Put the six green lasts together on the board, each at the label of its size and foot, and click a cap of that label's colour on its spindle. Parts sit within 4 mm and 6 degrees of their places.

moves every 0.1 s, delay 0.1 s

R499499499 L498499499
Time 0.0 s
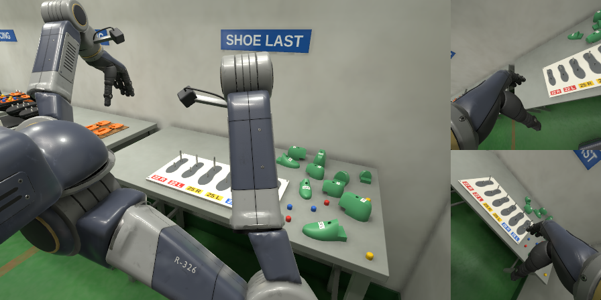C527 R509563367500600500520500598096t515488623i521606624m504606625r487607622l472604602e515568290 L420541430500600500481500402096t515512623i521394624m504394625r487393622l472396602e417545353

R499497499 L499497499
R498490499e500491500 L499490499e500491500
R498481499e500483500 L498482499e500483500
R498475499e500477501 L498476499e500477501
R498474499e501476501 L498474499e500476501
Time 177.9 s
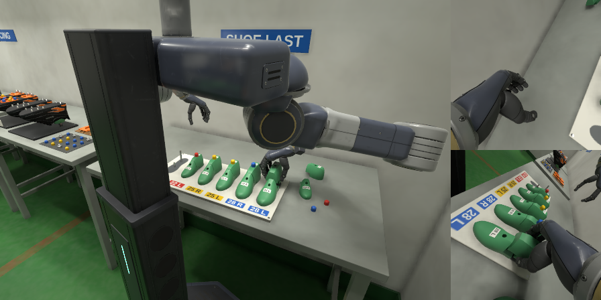C527 R545618440500600500409500542042t516517624i521573625m505575626r488573622l472570609e595549361 L467594524500600500412500452060t515491625i521416625m504416625r488415622l472413609e379539471

R500504499
R500504499
R500505499
R499505499e500501502
R499504499e500500502
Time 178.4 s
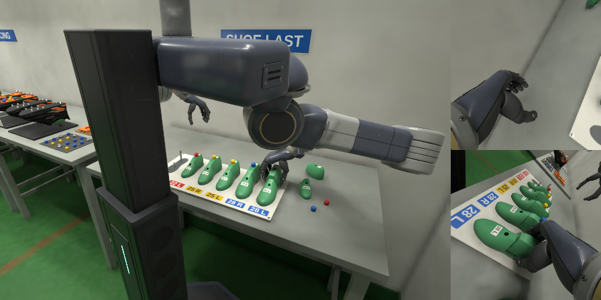C527 R545621440500600500409500542042t516517624i521573625m505575626r488573622l472570609e595551362 L467594524500600500412500452060t515491625i521416625m504416625r488415622l472413609e379539471

R500504499e500501502
R500504499t500533490i499483496
R499504499
R499503499
hold
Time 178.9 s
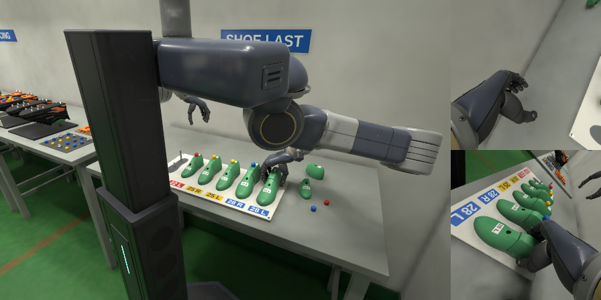C527 R545624440500600500409500542042t515517624i521573625m505575626r488573622l472570609e595552362 L467594524500600500412500452060t515491625i521416625m504416625r488415622l472413609e379539471

R500501499
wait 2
Rt500518497i500491499m500495499r500498500
Rt500501500i500499500m500499500r500499500
R499500499t500499500i500501500m500501500r500502500l500502500
R500498499t500498500i500503500m500503500r500503500l500503500
R500489499t500498500i500504500m500504500r500505500l500505500
R500477499t500493500i500508500m500508500r500508500l500512500
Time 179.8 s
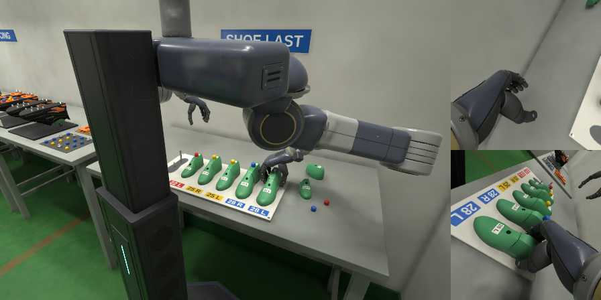C527 R544624440500600501409500542046t515514625i521574626m504576626r488574622l472571609e595552362 L467594524500600500412500452060t515491625i521416625m504416625r488415622l472413609e379539471

R500464498i500508500r500508500l500514500e504479497
R502456496500499500500t500507500i500495500m500494500r500495500l500497500e504475495
R513461484500494500500t500514500i500488500m500487500r500488500l500490499e501482485
R527471470500487500500t500514500l500491499e499487472
R537484459500482501500t500507499i500497499m500498499l500496500e496495469
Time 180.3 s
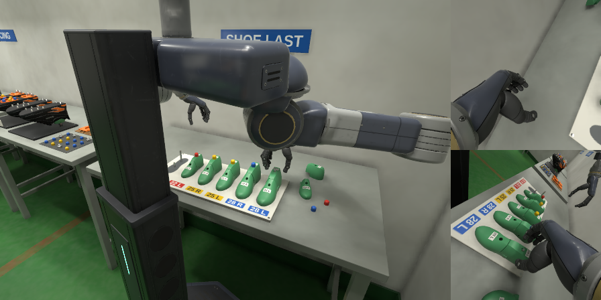C527 R546607439500600501408500540050t515513625i521578626m504579626r487578622l472579610e596543358 L467594524500600500412500452060t515491625i521416625m504416625r488415622l472413609e379539471

R542495454499479501500t501518496i500491498m500495498l500499500e495498471
R542503453499478500500t500502499i500497499m500498499e494501474
R540509455499479500500t501510498i500492499m500495499e495499481
R530515466499485500500t499493502i500503501m500501501
R519518478499492500500
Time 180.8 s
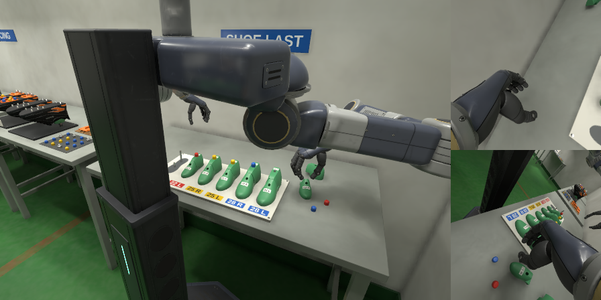C527 R569603415500600501400500502022t516530623i521566624m504568624r488570622l472572609e594541343 L467594524500600500412500452060t515491625i521416625m504416625r488415622l472413609e379539471

R510516488
R504512495
hold
R499502499
hold
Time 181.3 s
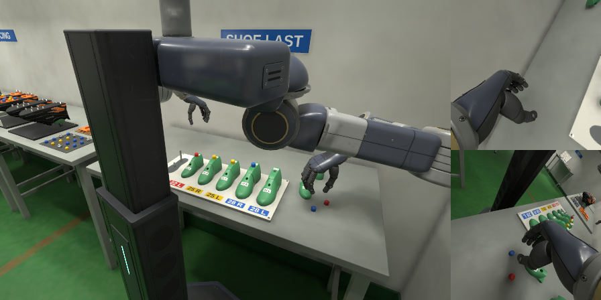C527 R575610409499600500400499495029t515525624i521569625m504570625r488570622l472572609e593544341 L467594524500600500412500452060t515491625i521416625m504416625r488415622l472413609e379539471

hold
R500500499
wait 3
R499505500
R500513500
R500520500501499499500e500508504
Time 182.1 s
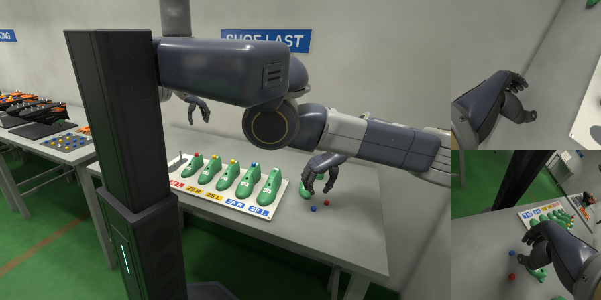C527 R574611409500600500400500495029t515525624i521569625m504570625r488570622l472572609e593545341 L467594524500600500412500452060t515491625i521416625m504416625r488415622l472413609e379539471

R500525500e500509505
R500525500
R499524499t500505500i500496500m500496500r500495500l500496500
R499520499t500506500i500489500m500488500r500489500l500489500
R499515499r500494500
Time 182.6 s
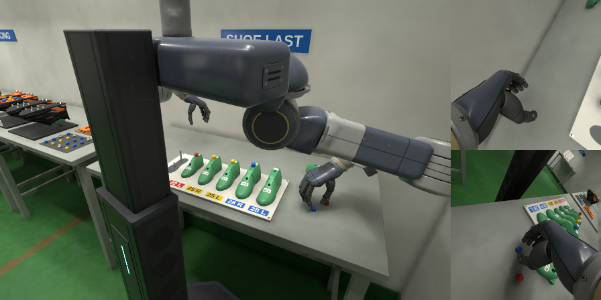C527 R575624409500600500400500494028t515526624i521568625m504569625r488569622l472571609e592551343 L467594524500600500412500452060t515491625i521416625m504416625r488415622l472413609e379539471

R500508499t500505500i500495500m500494500r500494500l501495500
R500504499t500504500i500498500m500498500l501498500
Rt500500499r500496500l500498500
Rt500504498i500496499m500497499r500493500l500493500
Rt501509497i499494498m500496498
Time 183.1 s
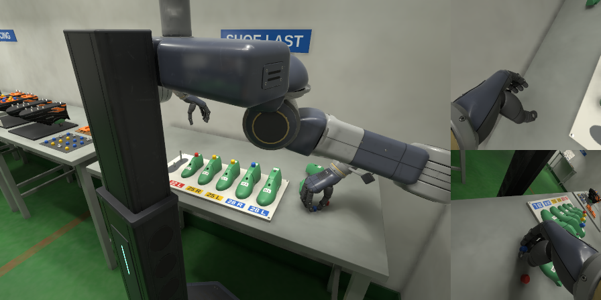C527 R575629409500600501400500494012t515532625i521559626m504559626r487559622l473562609e592554343 L467594524500600500412500452060t515491625i521416625m504416625r488415622l472413609e379539471

Rt501514496i499493497m500496498
Rt501511497i500495498
Ri500494498l500499500
Rt500507498i500495498
hold
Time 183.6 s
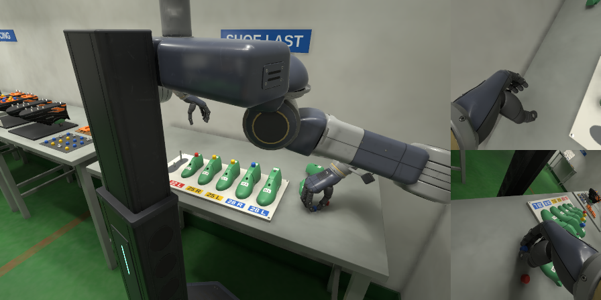C527 R575629409500600501400500494009t515534624i521558625m504558625r487553622l473555609e592554343 L467594524500600500412500452060t515491625i521416625m504416625r488415622l472413609e379539471

hold
R500488499i499495499e502491499
R500475499e503485498
R499462499e503480496
R497454501500501500500e503478497
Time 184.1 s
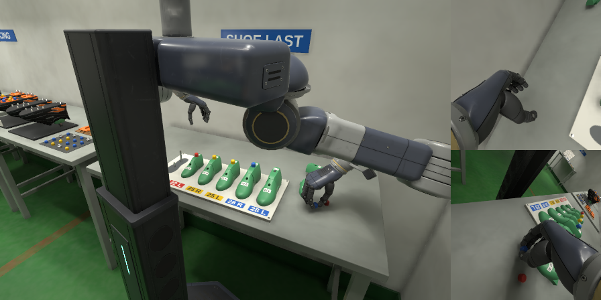C527 R575624409500600501400500494010t515533624i521558625m504558625r487553622l472555609e592550343 L467594524500600500412500452060t515491625i521416625m504416625r488415622l472413609e379539471

R490453510500502500500e504480503
R480457521500504500500t501510497i500494497m500496498e506482513
R468470534500506501500t501511497i500493497e508488526
R460484543500508501500t501512496m500495498e508498535
R457496546500508500500e507502542
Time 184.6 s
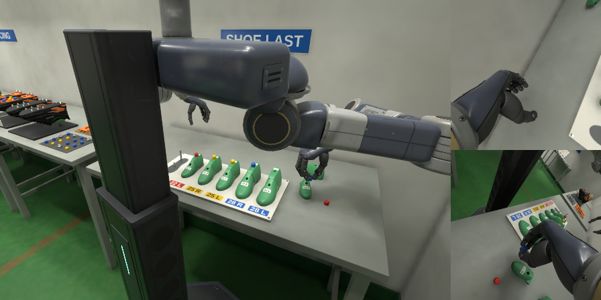C527 R566601418500600500400500500009t515533624i521557625m504558625r487553622l472555609e595540347 L467593524500600500412500452060t515491625i521416625m504416625r488415622l472413609e379539471

R458504544500508500500e504507545
R467510535501506501500e501509537
R477513524501503501500e499510527
R488513512e499507515
R496510503501501500500t500509498i499494498
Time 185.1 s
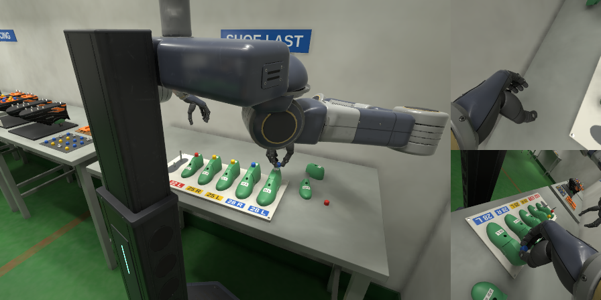C527 R548603438500600500401500511009t515534623i521557625m504558625r487553622l472555609e596543367 L467594525500600500412500452060t515491625i521416625m504416625r488415622l472413609e379539471

R499505500t500506499i499495499m501496499
R500502499
Rt500508498
R500500499
hold
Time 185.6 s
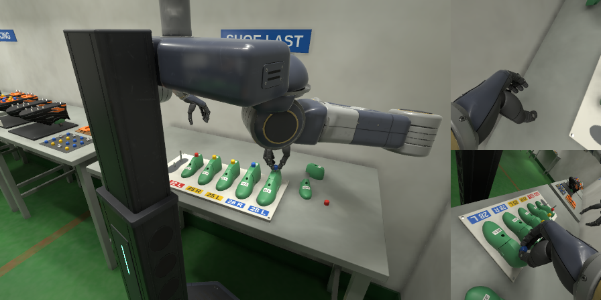C527 R545606440500600500401500512010t515532624i521557625m504557626r487553622l472555609e596544369 L467594524500600500412500452060t515491625i521416625m504416625r488415622l472413609e379539471

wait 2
R499500499
R498502499
R499504499
R500504498
R500504498
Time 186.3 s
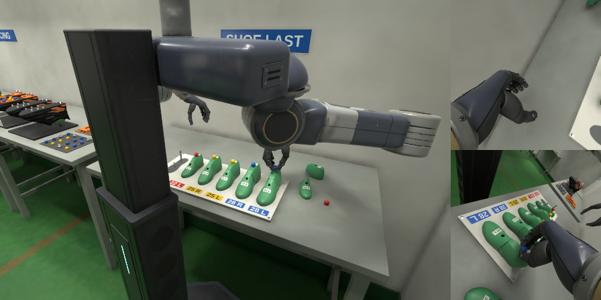C527 R545607440500600500401500512010t515533624i521557625m504558626r487553622l472555609e596545369 L467594524500600500412500452060t515491625i521416625m504416625r488415622l472413609e379539471

R499504499
hold
hold
hold
Rt500504499i500498499m500498499
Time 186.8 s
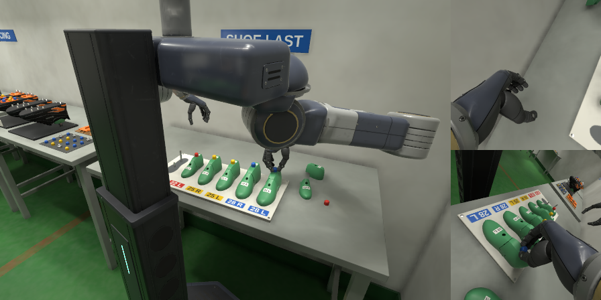C527 R545609440500600500401500513010t515532624i521557625m504558626r487553622l472555609e596546369 L467594524500600500412500452060t515491625i521416625m504416625r488415622l472413609e379539471

Rt500501500i500501500m500499500
Rt500499500i500502500m500502500r500502500l500502500
R500498498t500498500i500503500m500503500r500503500l500503500
R500496498t500496500i500504500m500504500r500505500l500505500
R500493499t500494500i500508500m500508500r500509500l499510500
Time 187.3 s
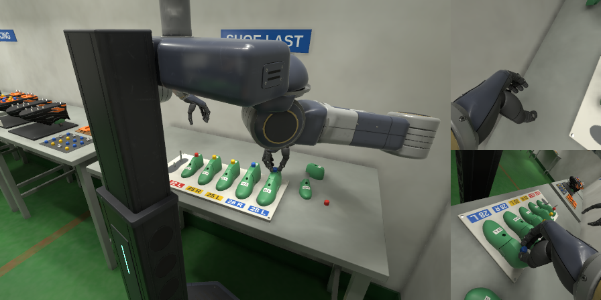C527 R545609440500600500401500512015t514530625i521559625m504560626r487555622l473557609e596546369 L467594524500600500412500452060t515491625i521416625m504416625r488415622l472413609e379539471

R499491500t501497500r500509499l499511500
R497490500r500509500l500509500
R492492502
R488495503e500495509
R489499503r500501500
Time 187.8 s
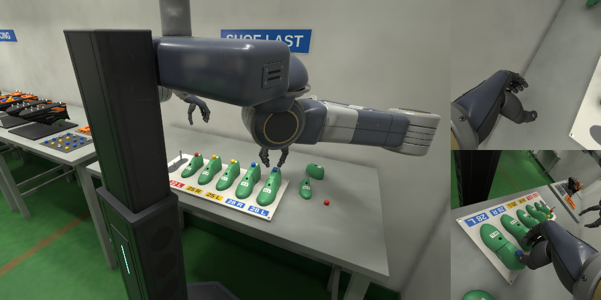C527 R543604441500600500401500512026t515526624i521567625m504567626r487567622l472569609e596544369 L467594524500600500412500452060t515491625i521416625m504416625r488415622l472413609e379539471

R493503501
R497506500
R499509499
R500509499
R500512498t499501500
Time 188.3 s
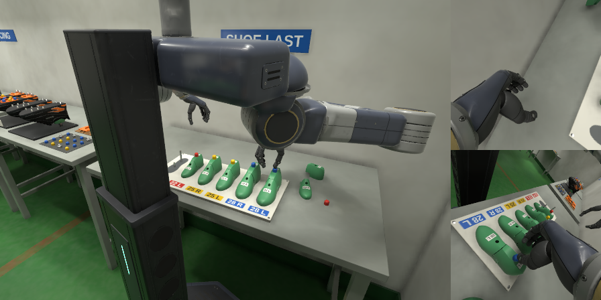C527 R540606441500600500401500513026t516526624i521567625m504567626r487567622l472569609e596544372 L467593524500600500412500452060t515491625i521416625m504416625r488415622l472413609e379539471

hold
hold
R501501499
R503492498t499496500i500505500m500505499r500505500l500505500e501495497
R516486496500501501500t499485500i500514500m500513499r500512500l501511500
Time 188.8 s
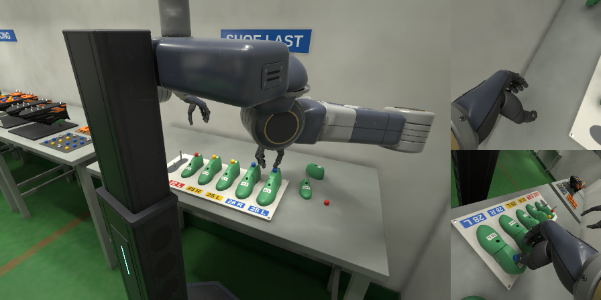C527 R540606441501600500401501512026t515527624i521567625m504567626r487567622l472569609e596544372 L467594524500600500412500452060t515491625i521416625m504416625r488415622l472413609e379539471

R532485492500503501500t500484500i500516500m500515500r500513500l501513500
R544491489500504500500r500511500
R550498489500505500500l500505500e500499478
R552505490500506500500l499504500e500499481
R548511490500505500500e499503486
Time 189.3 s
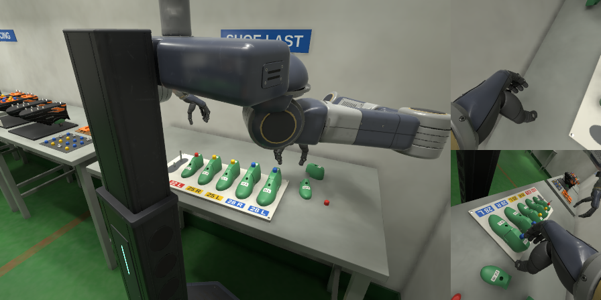C527 R561601438500600500402500519058t515510624i521583625m504583625r487583622l473584609e597542363 L467593524500600500412500452060t515491625i521416625m504416625r488415622l472413609e379539471

R534515493500503499500l500501500
R519517495500502499500
R508515497
R502508499
R500504500
